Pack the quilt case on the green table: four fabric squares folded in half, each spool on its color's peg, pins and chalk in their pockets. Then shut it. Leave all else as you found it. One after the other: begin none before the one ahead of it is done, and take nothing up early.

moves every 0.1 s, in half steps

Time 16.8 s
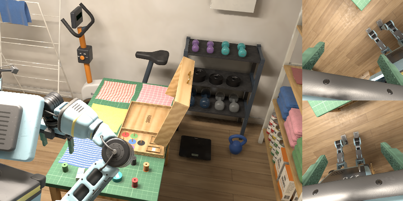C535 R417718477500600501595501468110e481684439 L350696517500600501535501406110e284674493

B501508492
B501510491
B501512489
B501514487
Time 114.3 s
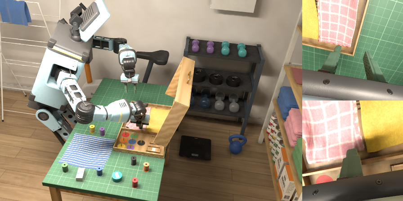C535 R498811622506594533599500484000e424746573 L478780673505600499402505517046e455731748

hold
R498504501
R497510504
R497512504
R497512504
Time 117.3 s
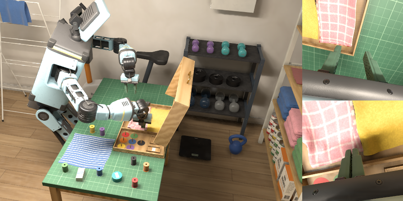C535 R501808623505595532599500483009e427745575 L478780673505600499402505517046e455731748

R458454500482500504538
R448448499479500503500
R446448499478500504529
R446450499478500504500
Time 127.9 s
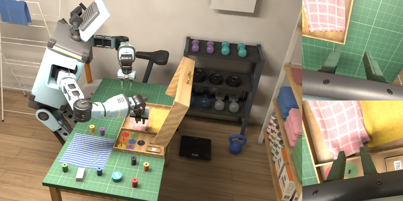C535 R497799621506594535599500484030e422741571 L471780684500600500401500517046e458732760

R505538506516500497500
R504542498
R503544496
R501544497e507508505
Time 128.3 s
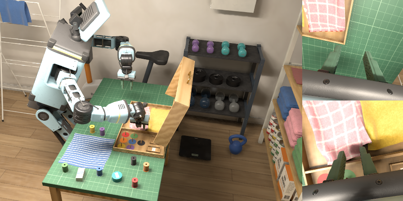C535 R498809622507591542599500484030e422745572 L471780684500600500401500517046e458732760

R499534498
R502520499
R500518500
R500514500
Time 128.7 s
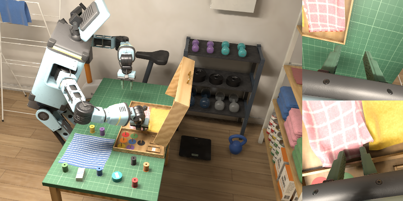C535 R498814622507591542599500484030e423746572 L471780684500600500401500517046e458732760

R500508500
hold
hold
R500508500500500500490
R500508500500500500490
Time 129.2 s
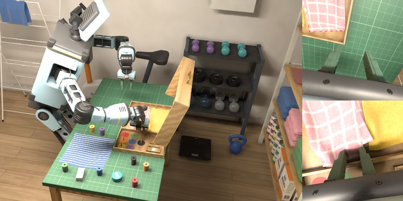C535 R498814622507591542599500484020e423746573 L471780684500600500401500517046e458732760

R500508500498500501490
R500508500498500501490
R500508500499500498493
R501508497499500498495
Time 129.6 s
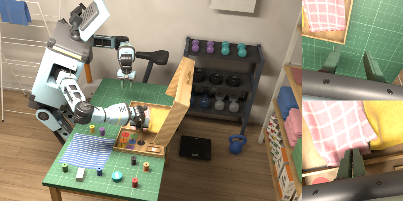C535 R498814622507591542599500484005e423746573 L471780684500600500401500517046e458732760

hold
hold
R500508500
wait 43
R500500500
R501492502
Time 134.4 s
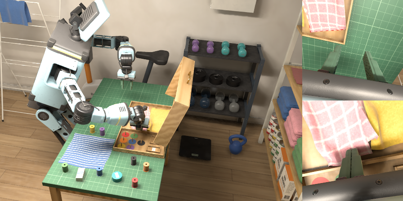C535 R498814622507591541599500484000e423746572 L471780684500600500401500517046e458732760

R502486504
R500482504498500501500
R498482505488500503500
R499482507476500505500
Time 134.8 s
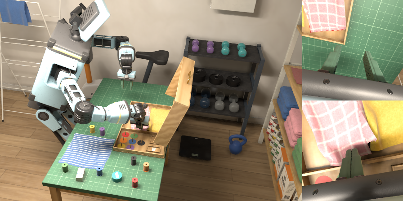C535 R498811622507592540599500484000e424745573 L471780684500600500401500517046e458732760

R500484509471500505500
R500484509470500503500
R500484509470500506500
R499486507471500505500e532488520
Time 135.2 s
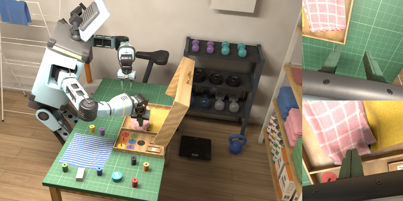C535 R498806624503599516599500484000e430743576 L471780684500600500401500517046e458732760

R500492504484500503500e522488514
R500496500494500501500
R499500498
hold
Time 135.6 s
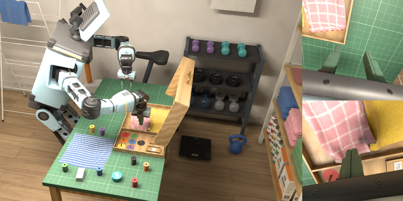C535 R498805625502600508599499484000e432742578 L471780684500600500401500517046e458732760

hold
hold
R512492503496494502513
R524484504492486502526
R529482506489484501500
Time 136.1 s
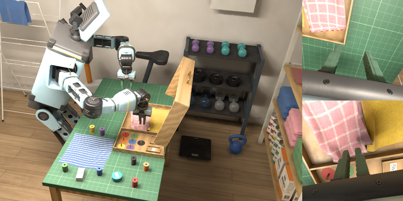C535 R500803625501600505599500489020e435741580 L471780684500600500401500517046e458732760

R529486504487484502500
R529496504491486500500
R526506503497488499500
R526512503500488500500
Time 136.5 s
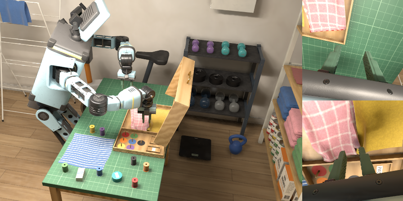C535 R506802626500600499600500499026e441741585 L471780684500600500401500517046e458732760

R523512502500490500500
R514516502500494500500
R504518500
R500518500
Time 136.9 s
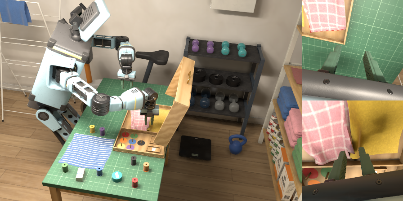C535 R510805626500600500600500505026e443743587 L471780684500600500401500517046e458732760

R500518500
R500520500
R500518500
R500510500
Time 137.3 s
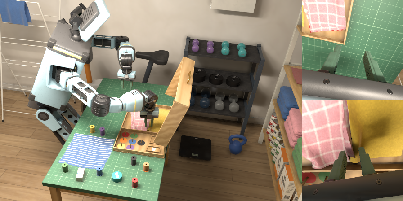C535 R510809626500600499600500504026e443744588 L471780684500600500401500517046e458732760

hold
hold
R500500500500500500474
hold
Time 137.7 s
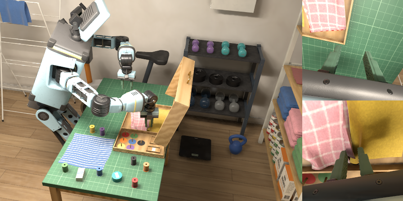C535 R510810626500600499600500504015e443744588 L471780684500600500401500517046e458732760

hold
hold
hold
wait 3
R500492500
